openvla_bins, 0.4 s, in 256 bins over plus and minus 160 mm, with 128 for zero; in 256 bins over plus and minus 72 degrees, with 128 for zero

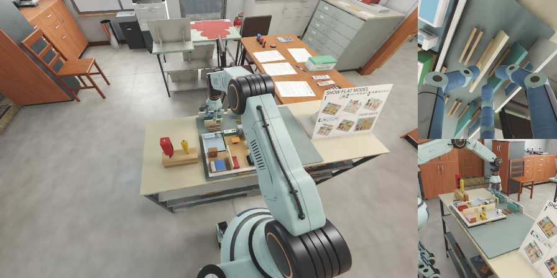R 30 -143 906, 1 56 83, -17 -82 55, 25, tips 0 -21 146, 18 11 147, -17 10 146. Base. Camera 774, 0 -56 -83

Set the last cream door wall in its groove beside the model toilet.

127 138 145 128 128 128 46 128 128 128 128 128 128 128 128 128 128 128 128
